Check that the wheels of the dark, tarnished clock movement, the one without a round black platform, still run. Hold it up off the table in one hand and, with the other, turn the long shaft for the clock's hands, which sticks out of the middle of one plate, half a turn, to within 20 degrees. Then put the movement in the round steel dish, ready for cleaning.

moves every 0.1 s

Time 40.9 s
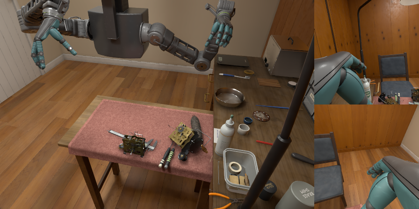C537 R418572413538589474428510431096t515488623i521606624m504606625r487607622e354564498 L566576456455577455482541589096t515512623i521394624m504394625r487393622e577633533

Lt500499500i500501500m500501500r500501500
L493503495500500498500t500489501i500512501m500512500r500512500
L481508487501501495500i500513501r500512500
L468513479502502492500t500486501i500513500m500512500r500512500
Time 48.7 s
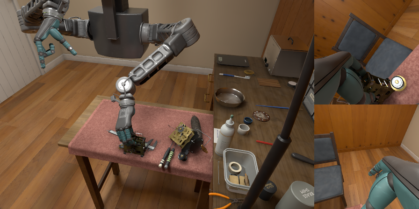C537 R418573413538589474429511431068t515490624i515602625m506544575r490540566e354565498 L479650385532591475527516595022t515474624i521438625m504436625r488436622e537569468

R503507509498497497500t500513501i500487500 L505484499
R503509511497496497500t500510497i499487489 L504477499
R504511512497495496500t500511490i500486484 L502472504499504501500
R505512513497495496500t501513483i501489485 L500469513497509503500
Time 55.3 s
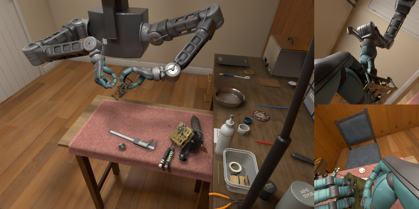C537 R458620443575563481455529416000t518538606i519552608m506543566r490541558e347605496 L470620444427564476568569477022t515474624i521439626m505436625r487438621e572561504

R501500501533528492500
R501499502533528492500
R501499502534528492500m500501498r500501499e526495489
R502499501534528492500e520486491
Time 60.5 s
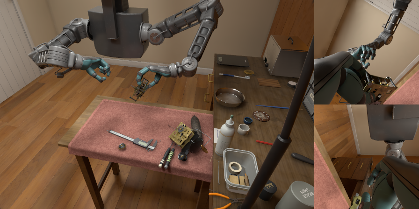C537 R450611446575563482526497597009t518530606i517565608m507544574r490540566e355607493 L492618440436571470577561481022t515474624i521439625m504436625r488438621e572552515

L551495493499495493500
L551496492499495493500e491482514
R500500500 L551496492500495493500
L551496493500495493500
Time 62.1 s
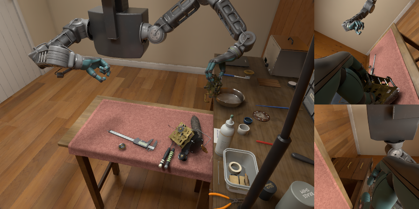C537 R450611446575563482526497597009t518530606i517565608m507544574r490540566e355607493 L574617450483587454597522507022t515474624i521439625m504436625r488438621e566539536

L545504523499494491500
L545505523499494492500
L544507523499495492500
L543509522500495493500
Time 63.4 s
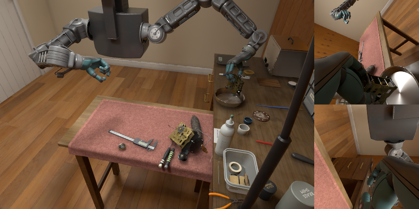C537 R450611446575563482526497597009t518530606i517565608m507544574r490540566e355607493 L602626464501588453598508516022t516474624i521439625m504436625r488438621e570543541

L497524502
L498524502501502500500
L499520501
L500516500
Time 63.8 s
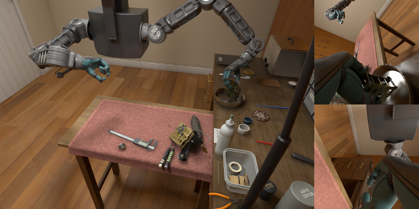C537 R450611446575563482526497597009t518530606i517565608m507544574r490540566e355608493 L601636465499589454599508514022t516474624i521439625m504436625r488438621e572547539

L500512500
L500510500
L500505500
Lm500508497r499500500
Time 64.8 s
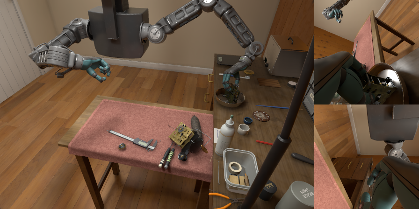C537 R450611446575563482526497597009t518530606i517565608m507544574r490540566e355608493 L602639465500588453599508514023t515474624i521438625m504435625r487437621e574548538

Lt500502500i500497500m500498500r500497500
Lt500504500i500496500m500496500r500495500
Lt501510500i500486500m500488500r500487500
Lt501519499i500476499m500482500r501486501
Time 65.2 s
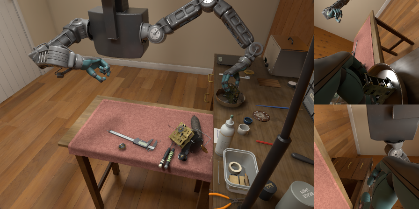C537 R450611446575563482526497597009t518530606i517565608m507544574r490540566e355608493 L601640465500589453599508514039t515482624i521428625m504427625r487427621e574549538

Lt500513500i500482500r500485500
Lt500506500i500492500
Lr500495500
hold
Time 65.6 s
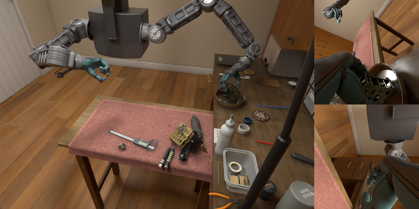C537 R450611446575563482526497597009t518530606i517565608m507544574r490540566e355608493 L601640465500589454599508514061t515492624i521415625m504415625r487416621e574549538

L500496501t500499500
L500490502
L500481504
L500473505
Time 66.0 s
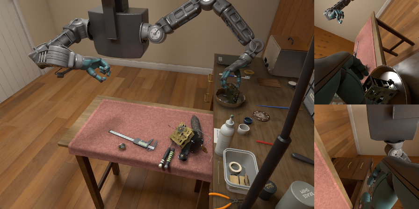C537 R450611446575563482526497597009t518530606i517565608m507544574r490540566e355608493 L601635466500589454599508514061t515491624i521415625m504415625r487415622e572547539

L500464507
L500456508
L501455509
L501460508
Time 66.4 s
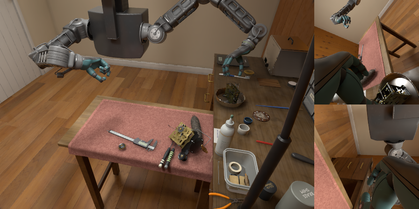C537 R450611446575563482526497597009t518530606i517565608m507544574r490540566e355608493 L602618469500589453599507514061t515491624i521415625m504415625r487415622e567539543

L500473505
L499487502
hold
hold
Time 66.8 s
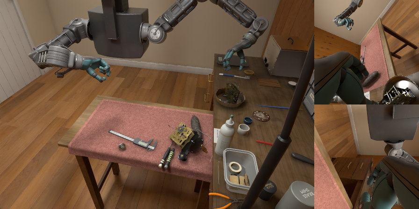C537 R450611446575563482526497597009t518530606i517565608m507544574r490540566e355608493 L601612470500589453599508514061t515491624i521415625m504415625r487415622e564537545

hold
hold
hold
hold
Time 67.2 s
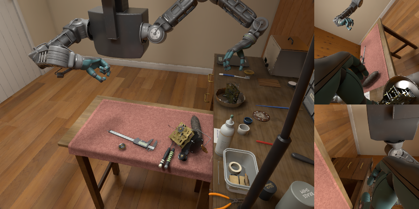C537 R450611446575563482526497597009t518530606i517565608m507544574r490540566e355608493 L601612470500589453599508514061t515491624i521415625m504415625r487415622e564537545

hold
hold
hold
hold
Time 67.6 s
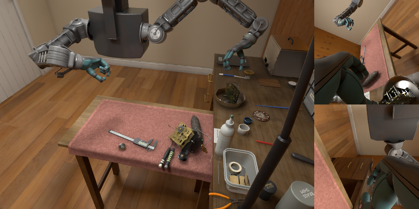C537 R450611446575563482526497597009t518530606i517565608m507544574r490540566e355608493 L601612470500589453599508514061t515491624i521415625m504415625r487415622e564537545

done
